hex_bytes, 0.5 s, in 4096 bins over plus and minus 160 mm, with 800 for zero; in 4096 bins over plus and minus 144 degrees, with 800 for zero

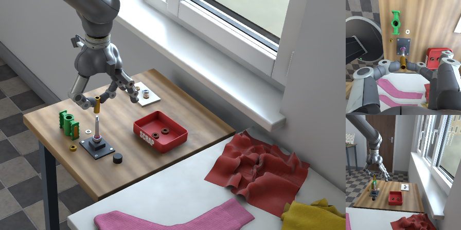R -123 854 1158, 0 100 0, 77 0 64, 10, tips 0 -19 158, 30 103 173, 0 15 160, -30 95 176. Base. Camera 1007, 5 60 80, 100 -8 0

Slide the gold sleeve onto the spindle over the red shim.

8058118CD800800800FFF800800800800800800800800800800800800800800800
